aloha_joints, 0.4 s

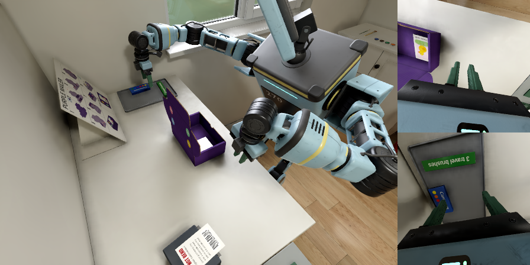R joints 148 65 -108 72 98 -97 12, 542 -540 926, 0 0 -100, 10 100 0, 84. L joints 132 34 -78 95 -77 97 -123, 527 131 967, -1 -17 -99, 11 98 -17, 20. Torso joints 304. Base. Camera 872 386 1512, -40 -56 -72, -81 59 -1
[2.295, 0.599, -1.356, 1.664, -1.336, 1.700, -2.139, 0.18, 2.576, 1.135, -1.890, 1.262, 1.713, -1.686, 0.203, 0.76, 0.304, 0.000, 0.000, 0.000]

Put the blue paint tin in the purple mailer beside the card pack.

[2.297, 0.599, -1.356, 1.664, -1.335, 1.701, -2.139, 0.18, 2.500, 1.014, -1.938, 0.814, 1.736, -1.637, -0.131, 0.76, 0.303, 0.000, 0.000, 0.000]
